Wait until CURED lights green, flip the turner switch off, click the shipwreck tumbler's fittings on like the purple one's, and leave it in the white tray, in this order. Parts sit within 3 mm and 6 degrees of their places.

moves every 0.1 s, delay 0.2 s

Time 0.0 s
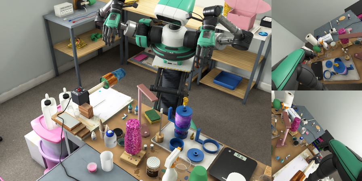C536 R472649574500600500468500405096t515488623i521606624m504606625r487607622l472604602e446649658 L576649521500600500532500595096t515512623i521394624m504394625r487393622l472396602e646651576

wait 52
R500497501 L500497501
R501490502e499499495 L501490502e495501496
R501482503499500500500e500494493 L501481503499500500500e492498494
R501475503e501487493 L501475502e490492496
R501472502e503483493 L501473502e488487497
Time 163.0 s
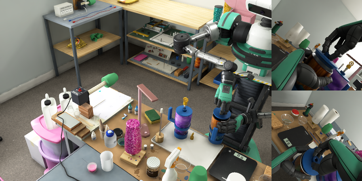C536 R610710497498600502467501406016t514531624i524561624m506563625r490543556l478542551e566662588 L607726498401504516517523596069t537494623i521407624m503411625r486414622l470416610e730698491

R500509500
R500508500
R500509501 Ll503501500
R500509501
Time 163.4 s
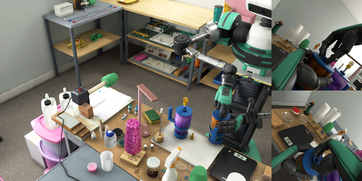C536 R610714497498600502467501406016t514531624i524561624m506563625r490543556l478542551e567664588 L607726498401504516517523596069t537494623i521407624m503411625r486414622l469415610e730698491

R499509500 L500501499501500500500
R499509500 Ll498501500
Rt503519494i499496499m500490497
hold
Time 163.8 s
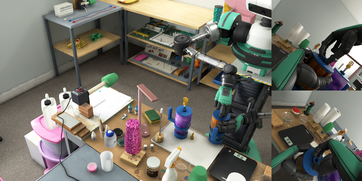C536 R610714497498600502467501406016t514531624i524561624m506563624r490543556l478542551e567664588 L607726499401504516517523596069t537494623i521407624m503411625r486414622l472415609e730698491

Rt502515496i499497499m500493498 Lr502509499l499499500
R499506500t501505499i500499500m500497499
R499504500t500499500i500501500m499500500
R499501500t500498500m500501500 Lt491440482r501509500l504501500
R499498501t500498500i500502500m500502500e499496501
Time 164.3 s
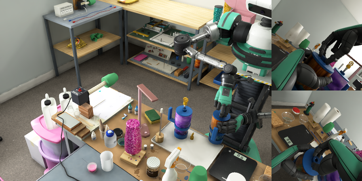C536 R610714497498600502467501406017t514530624i523561624m506563625r490543556l478542551e567664588 L607726499401504516517523596069t537494623i521407624m503411625r487414622l469415609e730698491

R500494501t500498500i500503500m500503500e498494501
R499489500t500496500i500504500m500504500 Lt492440481l498502500
R496486501499498501500 L500501500
R492484502498495502500t500497500r500499502l500499501 Ll497501500
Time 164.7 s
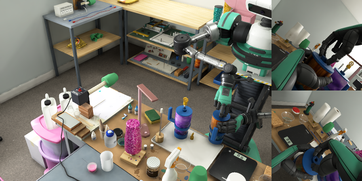C536 R610713497498600503467502406022t514528624i523564624m506566625r490543556l478542551e566663588 L607726498401504516517523596070t537494623i521407624m503411625r487414622l472415609e730698491

R486486503498491503500t501498500i500502501m500502500r500497503l501497503 Ll499498500
R480490504497488504500i500503501r500499505l501498505 L500500500
R475495505496485505500r500499503l500499503 L500497500t491440482l503499500
R472499506496483505500r500501505l500500502 L500494499500500500500l503502500
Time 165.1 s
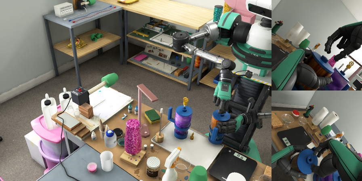C536 R606707498495600500474499404028t514525624i523567624m506569625r490542557l478540552e564660591 L607726498401504516517523596069t537494623i521407624m503411625r487414622l469415609e730698491

R472502507496483506500i500501500r500499505l500500502 L502490498
R475505507496483507500r500499505 L505487496499500500500
R481512506496484509500 L511488494t493439481l497500500
R486520506496485510500l500500502e499502516 L516490491
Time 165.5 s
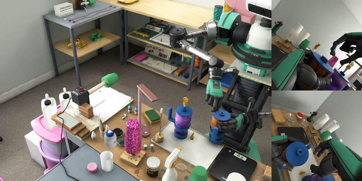C536 R595706500488599493497492400031t515524624i523569625m506570625r490541563l478539556e561659603 L607724498401505516517523596070t535494624i520407624m503411625r486414622l472415609e731697491

R492529505496486512500e500506511 L520493490
R497536504496488514500e502513505 L521495489r501509499l503499500
R500541504496489515500l501500501e503517503 L518497491
R501541504496489515500l501500501 L513498493
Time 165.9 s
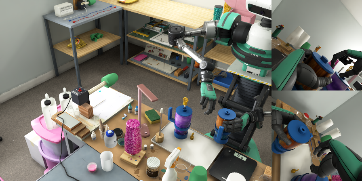C536 R588714502476596483521488403031t515524624i523570625m506570625r490540566l478539558e561660611 L613721495401505516517523596070t535494624i520407624m503411625r486414622l469415609e737693489

R500541505497490513500 L507499497l501503501
R498540504497492511500
R496537503498494508500
R495532501499496505500 L500499500l497502500
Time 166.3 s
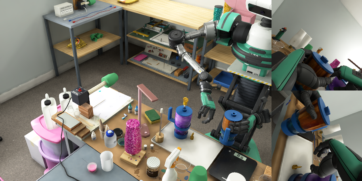C536 R587731503460588473538490408031t515524624i523570625m506570625r490540566l479539559e562667612 L619720492401505516517523596070t535494624i520407624m503411625r486414622l473414609e742690488

R494524501
R495517501
R497508500499500500500 Ll499500500
Ll500498500
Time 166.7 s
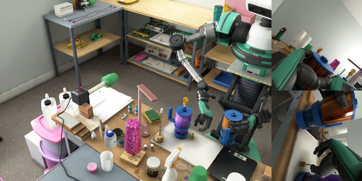C536 R584746504455584469545492411031t515524624i523570625m506570625r490540566l479539559e564675612 L619720492401505516517523596070t535494624i520407624m503411625r486414622l470416609e742690489

hold
Ll503501500
Lr501509499l503504501
hold
Lt494440481l497502500
hold
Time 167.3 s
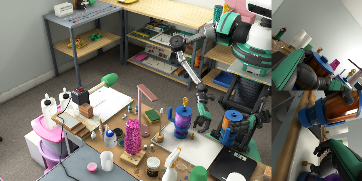C536 R584747504455584469545491411031t515524624i523570625m506570625r490540566l479539559e565675612 L619720492401505516517523596070t535494624i520407624m503411625r486414622l472415610e742690489

hold
R499502501t500503500i500497500m501496500 Ll499498500
R497505502t501510498i500496499m500496499r500500499l500500499
R495509502t500501500i500499500m500499500r499500500l500500501
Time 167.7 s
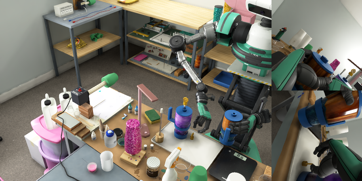C536 R584747504455583469545491411030t515524624i523569625m506569625r490540566l479539559e565675612 L619720492401505516517523596070t536494623i520407624m503411625r486414622l469415609e742690489

R495511500t501506499i500498500m500497499r500500499l500499500 Lt493440481l504503500
R495511498t502518494i499491498m500490497r500500498l500500498
R493510497t500499500i500501500m500500501r501500500l501500500
R494508496t501511497i499494499m500495499r500500499l500501499 Lt494440481l497500500
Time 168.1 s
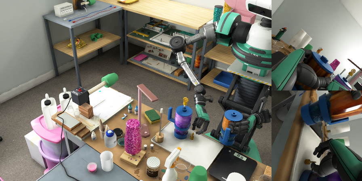C536 R582751504455584469545491411022t515530623i523567625m506566624r490540566l479539559e565677612 L619720492401505516517523596070t536494623i520407624m503411625r486414622l471415609e742690489

R495507496t498488504i501504502m500505502r500500502l500500502
R497505496m500503501l500500501
R497504497i501504501r500500501 Lt493440481l503499500
hold
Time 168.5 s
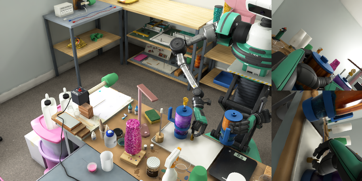C536 R579754502455584469545491411013t516535623i523563625m506563624r490540565l479539559e566678611 L619720492401505516517523596070t536494623i520407624m503411625r486414622l469415609e742690489

hold
Ll501503501
hold
Rt501504500i500497500m500497500 Ll497503501
Rt501506500i500495500m500495500 Ll497501500
Ri500495500m500495500
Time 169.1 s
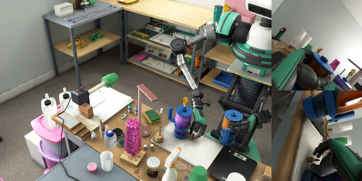C536 R579755502455583469545491411024t514528624i524566625m506566625r490540566l479539560e566679610 L619720492401505516517523596070t536494623i520407624m503411625r486414622l472415610e742690489

Rt500505500i500495500m500495500
Rt500504500i500495500m500495500
Rt500504500i500495500m500495500
Rt500505500i500495500m500495500 Ll501501500
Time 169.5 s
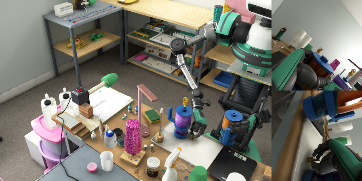C536 R579755502455584469545491411012t515533624i524561625m506561625r490540566l479539560e566679610 L619720492401505516517523596070t536494623i520407624m503411625r486414622l469416610e742690489

Rt500505500i500494500m500495500
Rt500505500i500494500m500495500
Rt500508497i499496498m500496498
R500500500t503525489i497489495m499490494r500500498l500500498
